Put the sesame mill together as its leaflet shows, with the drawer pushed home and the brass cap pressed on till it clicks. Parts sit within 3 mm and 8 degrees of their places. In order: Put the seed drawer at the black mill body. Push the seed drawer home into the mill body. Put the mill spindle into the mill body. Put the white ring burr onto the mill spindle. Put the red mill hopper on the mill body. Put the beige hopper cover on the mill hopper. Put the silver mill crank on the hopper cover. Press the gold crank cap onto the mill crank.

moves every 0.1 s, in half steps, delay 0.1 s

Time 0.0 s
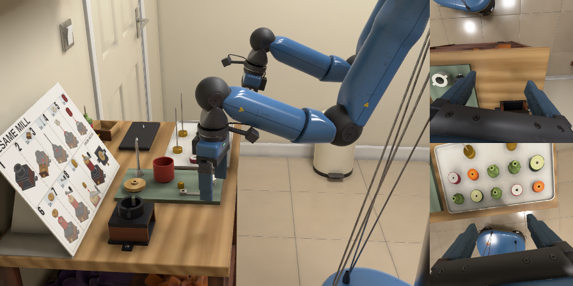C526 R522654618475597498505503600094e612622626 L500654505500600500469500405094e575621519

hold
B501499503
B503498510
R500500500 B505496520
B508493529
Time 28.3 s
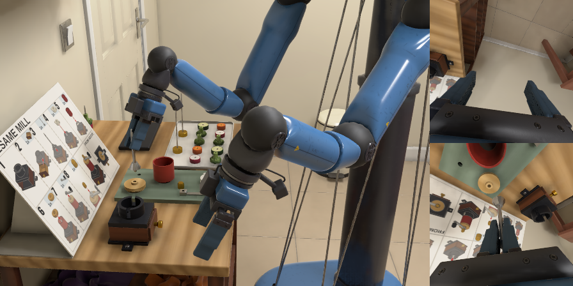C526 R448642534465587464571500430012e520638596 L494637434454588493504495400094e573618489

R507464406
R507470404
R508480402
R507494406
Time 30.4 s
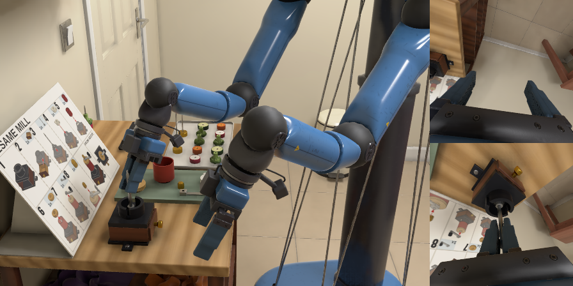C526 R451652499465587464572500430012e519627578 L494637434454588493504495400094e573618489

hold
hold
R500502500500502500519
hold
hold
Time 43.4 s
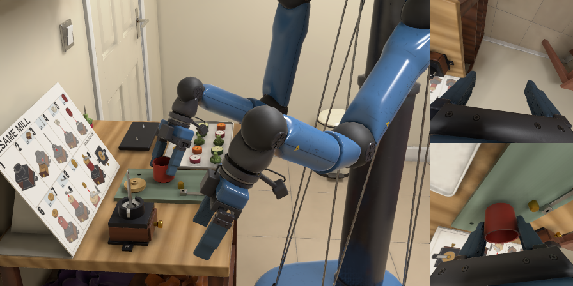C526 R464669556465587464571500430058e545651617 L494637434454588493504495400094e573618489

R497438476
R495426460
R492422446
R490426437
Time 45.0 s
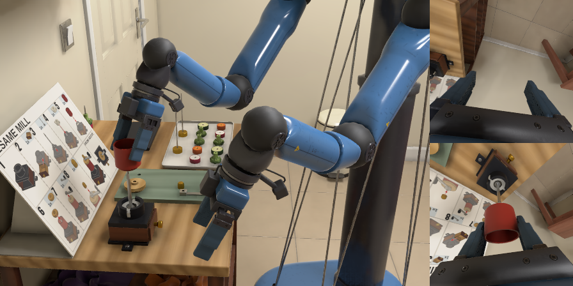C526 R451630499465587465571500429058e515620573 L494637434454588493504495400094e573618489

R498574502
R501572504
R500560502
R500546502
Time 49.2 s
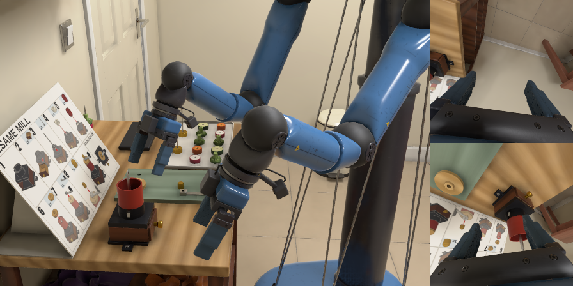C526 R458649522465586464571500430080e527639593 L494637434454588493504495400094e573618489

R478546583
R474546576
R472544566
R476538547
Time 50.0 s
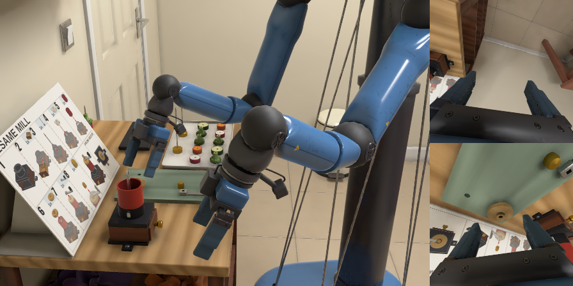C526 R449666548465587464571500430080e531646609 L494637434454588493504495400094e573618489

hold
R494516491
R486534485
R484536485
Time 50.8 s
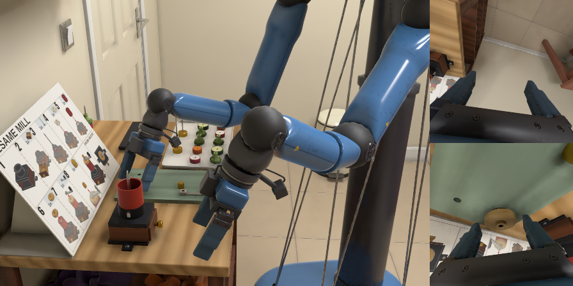C526 R446674544465587465571500430064e530645607 L494637434454588493504495400094e573618489

R500498500500500502460
R500500500500500500490
R500500500500500500490
R500500500500500500490
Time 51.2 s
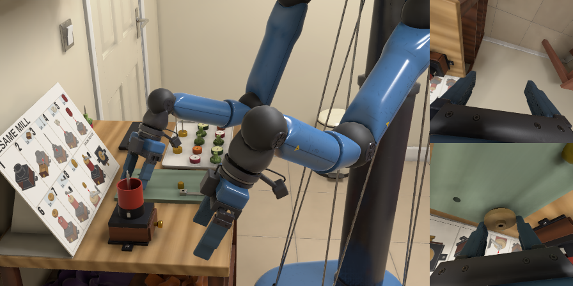C526 R446674544465587465571500430056e530645607 L494637434454588493504495400094e573618489

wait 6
R500502500
hold
hold
R500482500
R501460496
R500436484
R502422473
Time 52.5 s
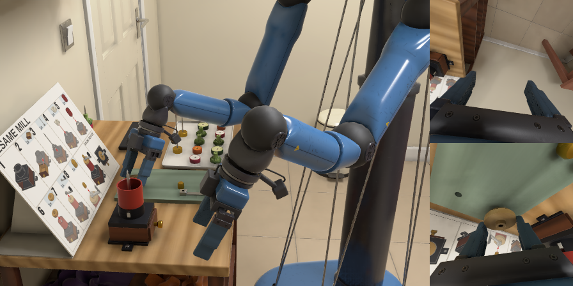C526 R446668543465587465571500430056e528644605 L494637434454588493504495400094e573618489

R501416461
R501418451
R503420442
R504426437
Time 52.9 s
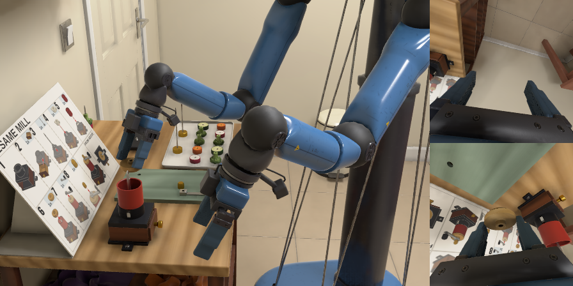C526 R446650534465587465571500429056e520637596 L494637434454588493504495400094e573618489

R507430431
R508434426
R510444420
R511454415
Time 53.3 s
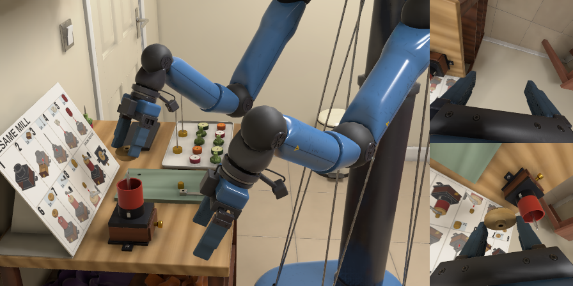C526 R447637520465587465571500430056e516630586 L494637434454588493504495400094e573618489

R514470417498500500500
R514490425
R511512448
R506522474
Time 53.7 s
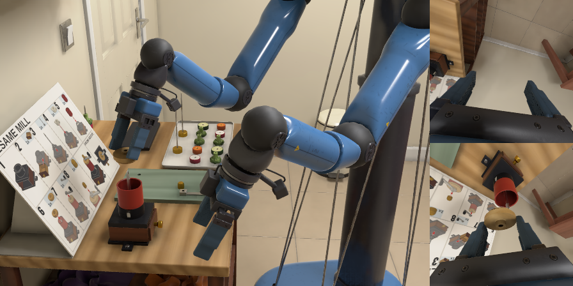C526 R450630502465587465571500429056e515621574 L494637434454588493504495400094e573618489

R502516491
hold
hold
hold
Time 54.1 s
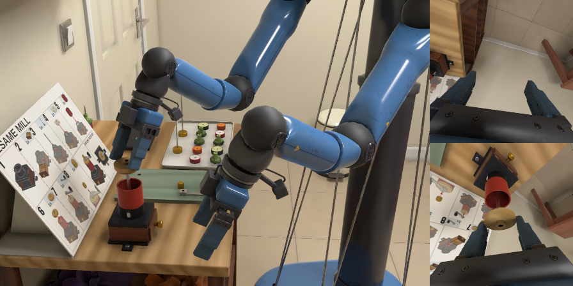C526 R451634498465587464571500429056e516621573 L494637434454588493504495400094e573618489

R500502502
R501506504
R500510502
R500514502
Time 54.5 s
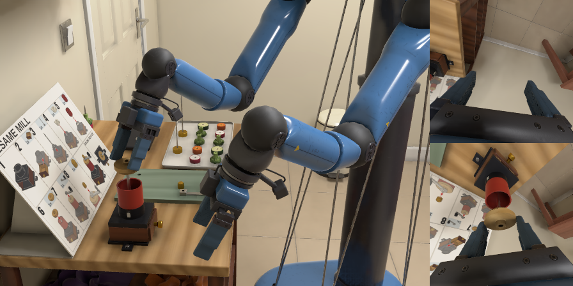C526 R451634498465587464571500430056e516621574 L494637434454588493504495400094e573618489

R500518502
R500522500
R502524500
R502526500
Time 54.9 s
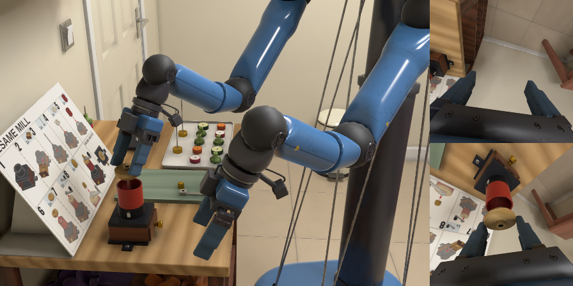C526 R451639498465587464571500429056e517623575 L494637434454588493504495400094e573618489

R500526500
R500522502
R500514502
R500510500
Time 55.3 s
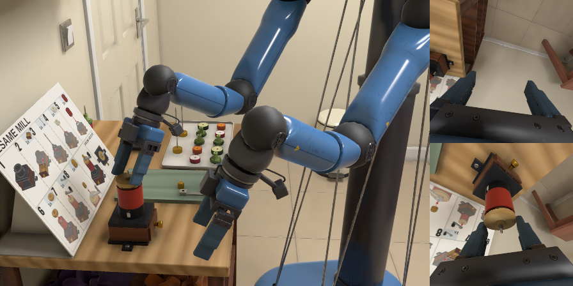C526 R451644498465587464571500430056e518625576 L494637434454588493504495400094e573618489

R500506500
hold
hold
R500502502500500500516
hold
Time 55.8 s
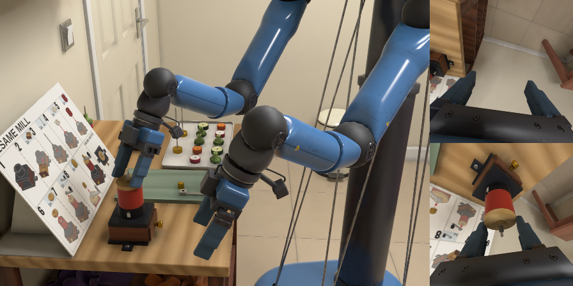C526 R451645498465586464571500429056e518625577 L494637434454588493504495400094e573618489

hold
hold
hold
hold
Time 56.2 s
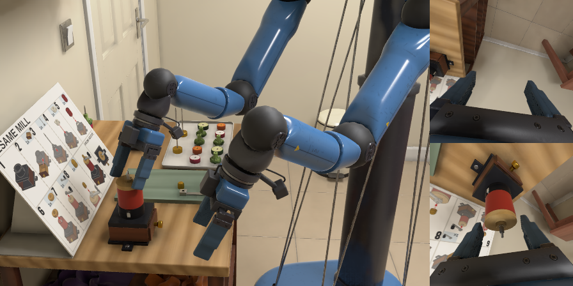C526 R451646499465586464571500429072e518625577 L494637434454588493504495400094e573618489

R507492505
R518478516500504498500
R536480533499510496469
R554492549497514495500
R567508559494520493500
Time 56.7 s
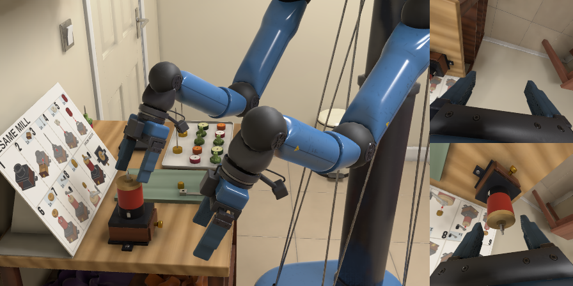C526 R455643502465587465568498427072e520628579 L494637434454588493504495400094e573618489

R573520561497524495500
R575528559499524496500
R575532557499526496500
R576536554500528498500
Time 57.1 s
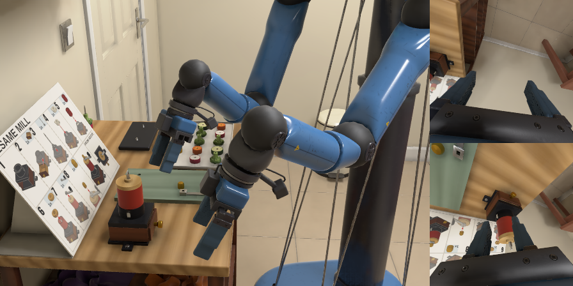C526 R472647517462587469553493415041e535641591 L494637434454588493504495400094e573618489

R576538554502530502500
R574540553504532501500
R571542551507532503500
R564540545507530503500
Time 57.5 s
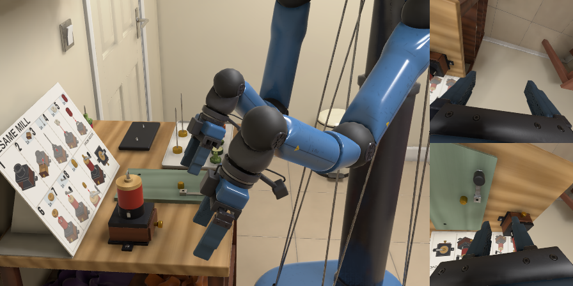C526 R487654528456587478535494406041e545647599 L494637434454588493504495400094e573618489

R551536536507528503500
R532530525504522501500
R518524516504516501500
R508516508502510502500
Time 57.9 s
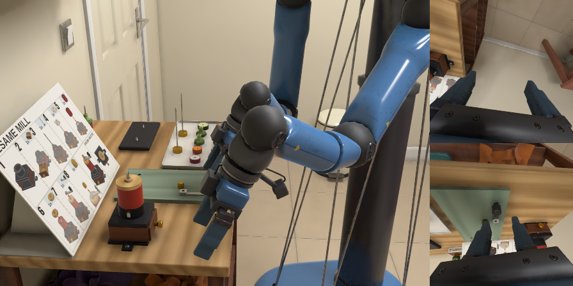C526 R499663536451587493513499401041e552650607 L494637434454588493504495400094e573618489

R503506503500504500500
hold
R500500500
hold
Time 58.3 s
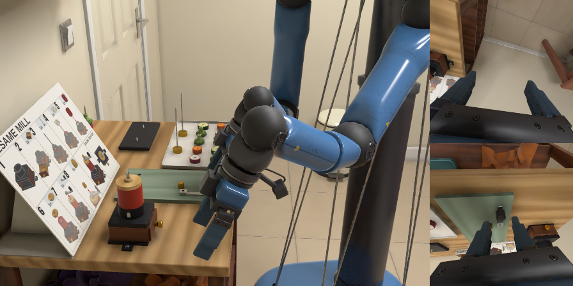C526 R499664537450586495510500401041e553650607 L494637434454588493504495400094e573618489

R496506499
R490520500
R484528500
R484530500
R485526499
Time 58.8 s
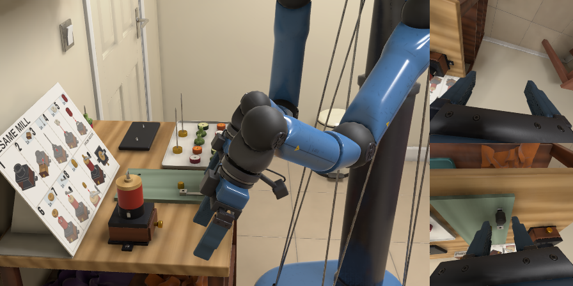C526 R497668537450587495510500401041e552650608 L494637434454588493504495400094e573618489

R487522499
R492514500500498500460
R496506501
R498502500500500500500
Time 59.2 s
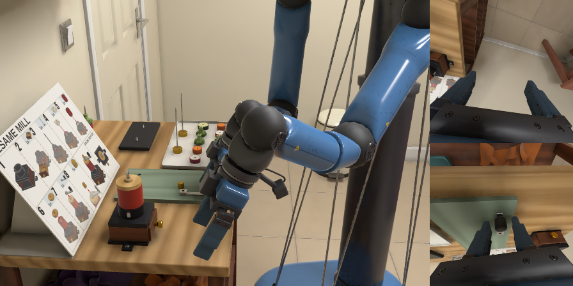C526 R494673537450587495511500401038e552650609 L494637434454588493504495400094e573618489

R500500500
hold
hold
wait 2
R500480498500492500500
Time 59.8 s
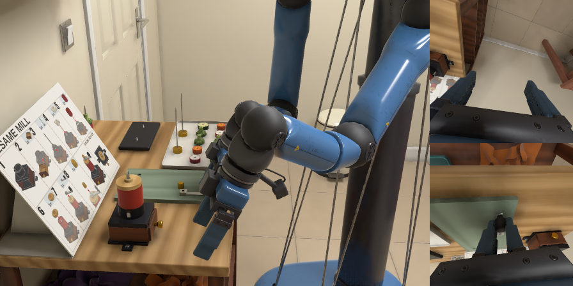C526 R494674537450587495511500401020e552650609 L494637434454588493504495400094e573618489

R495458497500480500500
R486438491500464500500
R476424485498450502500
R465418479498442502500
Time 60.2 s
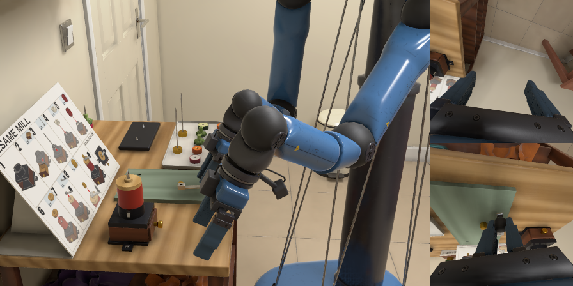C526 R492665535452587487526500403020e551650608 L494637434454588493504495400094e573618489

R453420476498440502500
R447424473498438502500
R444428470498438502500
R439434467498438500500
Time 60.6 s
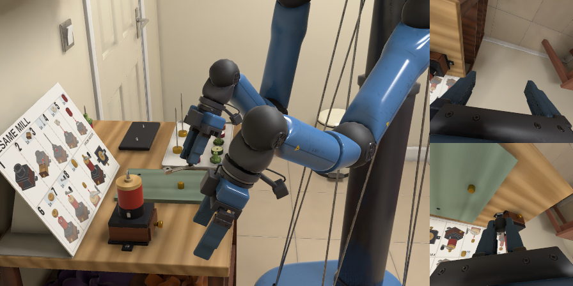C526 R481646529464586463571499430020e537645599 L494637434454588493504495400094e573618489

R435442466500438500500
R430448465500438500500
R430458463500440500500
R432472462500444502500
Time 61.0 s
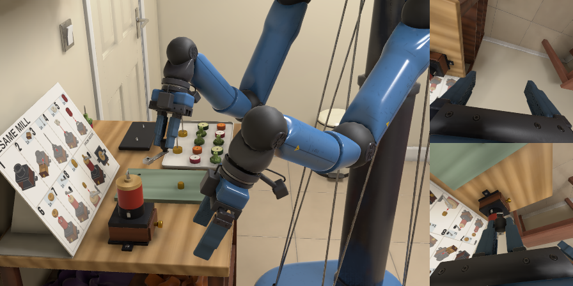C526 R468635522483586451594499465020e522637592 L494637434454588493504495400094e573618489

R439486465502450502500
R457502475502462502500
R476514485500476502500
R490512494500488502500
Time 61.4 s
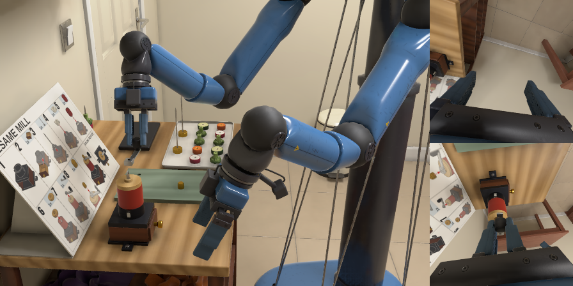C526 R455631515503586450600499503020e507623586 L494637434454588493504495400094e573618489

R498504498
hold
hold
R502502500
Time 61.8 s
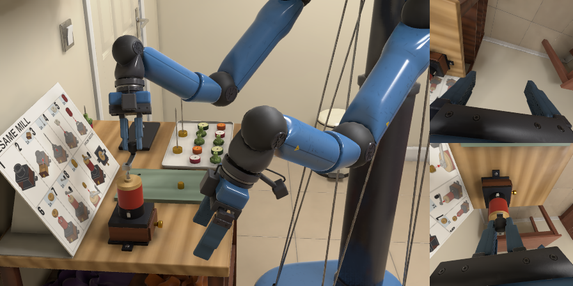C526 R454633514505586450600500509020e506622586 L494637434454588493504495400094e573618489

R502506502498500500500
R502510502
R500512502
R500514500
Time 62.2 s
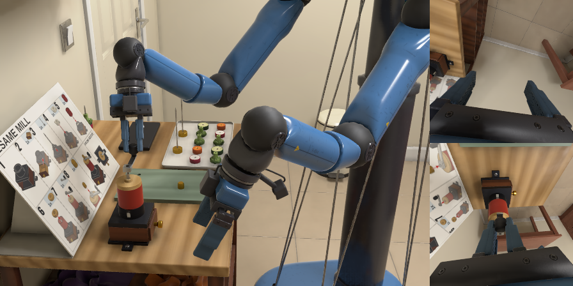C526 R454634514504586449600500509020e506623586 L494637434454588493504495400094e573618489

R500514500
R502514500
R502514500
R500510502
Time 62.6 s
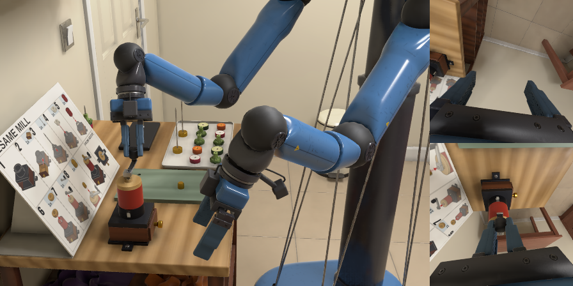C526 R454638514504586449600500509020e508625587 L494637434454588493504495400094e573618489

R500506502
hold
hold
R500500500500500498512
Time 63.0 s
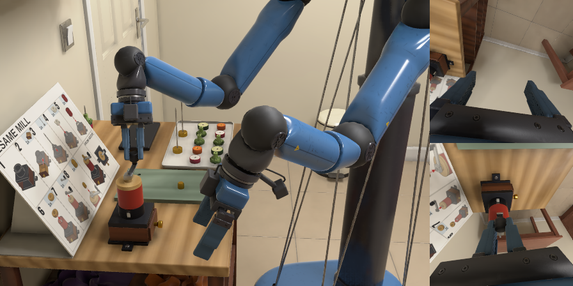C526 R454639514504586449600500509020e508625587 L494637434454588493504495400094e573618489

hold
hold
hold
hold
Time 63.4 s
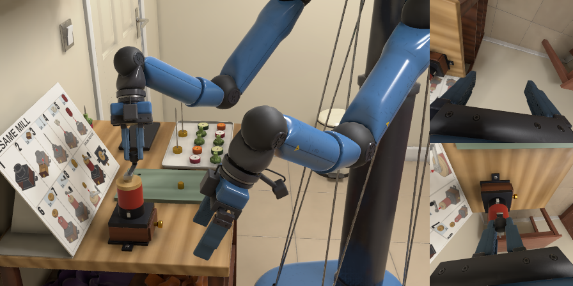C526 R454639514505586449600499509020e508625587 L494637434454588493504495400094e573618489

hold
R502496502500502502500
R501484514502508502500
R502476528502518500500
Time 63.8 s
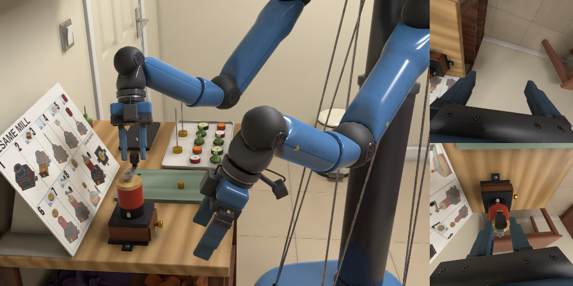C526 R454639514504586449600500507032e508625588 L494637434454588493504495400094e573618489

R513484548502534502500
R527502564502546502504
R539520571504548501500
R547536571504544501500
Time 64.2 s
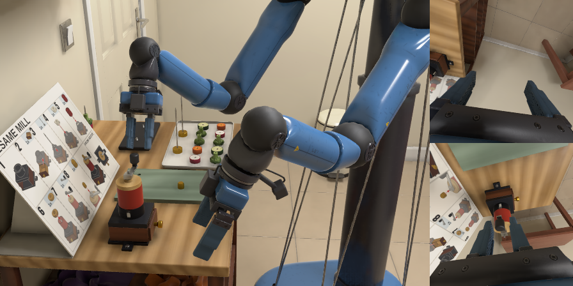C526 R457637524491587451599501484032e514632592 L494637434454588493504495400094e573618489

R552546566502538502500
R555552561502532500500
R556556557500526498500
R555560551500518498500
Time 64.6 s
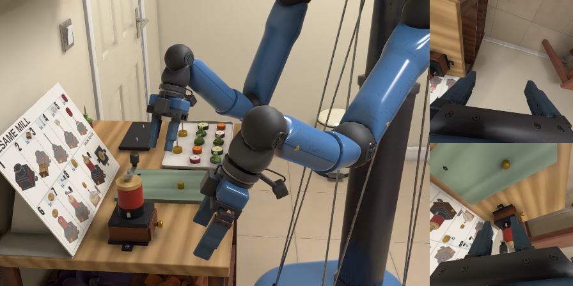C526 R468646539477588458589502455036e530644603 L494637434454588493504495400094e573618489

R551560542498514500500
R546558532498510500500
R534550521498506498500
R516536509498506498500
